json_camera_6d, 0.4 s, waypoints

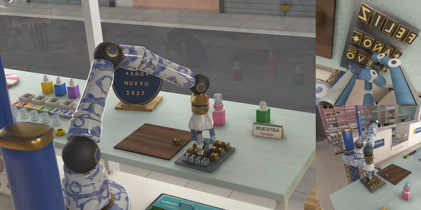R 156 161 1882, 6 92 38, 76 20 -62, 28, tips 0 28 103, 17 8 147, -17 10 148. Base. Camera 938, -9 -92 -39
{"arm": {"position": [0.156, 0.161, 1.882], "rotation": [0.650, -0.325, 0.687, 0.758, 0.204, -0.620], "gripper": 0.028, "thumb": [0.000, 0.028, 0.103], "index": [0.017, 0.008, 0.147], "middle": [-0.017, 0.010, 0.148]}, "base": [0.000, 0.000, 0.000]}

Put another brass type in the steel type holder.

{"arm": {"position": [0.156, 0.161, 1.882], "rotation": [0.650, -0.325, 0.687, 0.758, 0.204, -0.620], "gripper": 0.042, "thumb": [0.000, 0.028, 0.102], "index": [0.028, 0.014, 0.147], "middle": [-0.022, 0.013, 0.148]}, "base": [0.000, 0.000, 0.000]}
